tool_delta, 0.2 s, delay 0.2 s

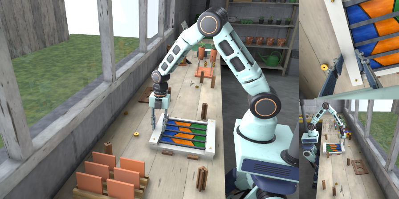R 55 652 1030, -1 100 0, 97 1 -26, 39. Base. Camera 708, 0 43 90, 100 -1 0

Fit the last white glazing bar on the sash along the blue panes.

R500500500500500500510 B500500500
